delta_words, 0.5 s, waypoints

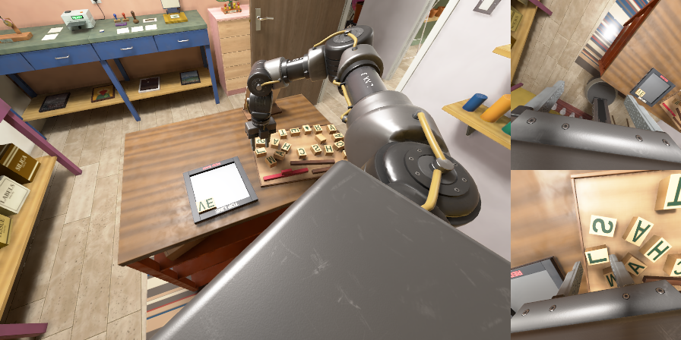R 16 565 567, 0 100 0, 95 0 33, 49. L -549 176 165, 0 100 1, 73 0 69, 110. Base. Head -43 53. Camera 1489, -1 79 61, 100 1 0

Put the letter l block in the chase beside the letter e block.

R right 1 down 1 away 3 cw 1 L near 1 B500500500
